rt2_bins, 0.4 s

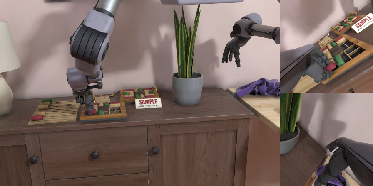R 301 -328 185, 0 1 -100, 100 0 0, 96, tips 15 -12 123, 26 105 124, 5 106 125, -16 106 122, -40 102 103. L 268 373 42, 9 -7 -99, -97 20 -10, 20, tips 15 -29 124, 22 -64 125, 5 -63 126, -12 -42 56, -28 -39 51. Base. Camera -1003 505 499, 92 -26 -29, -28 -96 -3

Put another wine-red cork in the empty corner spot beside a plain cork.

0 128 128 128 128 128 128 0 128 128 128 128 128 128 128 128 128 128 128 128 128 128 128 129 130 134 134 127 128 150 128 137 128 129 122 128 128 121 128 128 129 133 128 129 133 128 128 128
